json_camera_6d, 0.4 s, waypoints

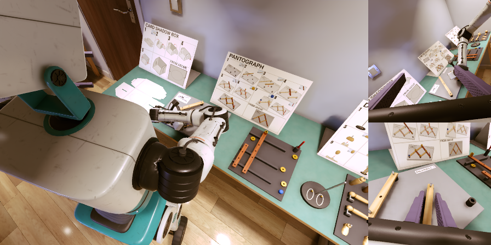R 77 -13 963, 80 8 60, 33 77 -54, 28. L -373 -211 700, 97 -7 23, 14 95 -27, 128. Base. Camera 835, -4 -56 -82
{"right": {"position": [0.077, -0.013, 0.963], "rotation": [0.505, -0.632, -0.588, 0.332, 0.771, -0.544], "gripper": 0.028}, "left": {"position": [-0.373, -0.211, 0.700], "rotation": [0.196, -0.297, -0.934, 0.138, 0.952, -0.274], "gripper": 0.128}, "base": [0.000, 0.000, 0.000]}

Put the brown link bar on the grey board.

{"right": {"position": [0.080, -0.026, 0.935], "rotation": [0.502, -0.638, -0.585, 0.345, 0.767, -0.541], "gripper": 0.032}, "left": {"position": [-0.373, -0.211, 0.700], "rotation": [0.197, -0.297, -0.934, 0.140, 0.952, -0.273], "gripper": 0.128}, "base": [0.000, 0.000, 0.000]}
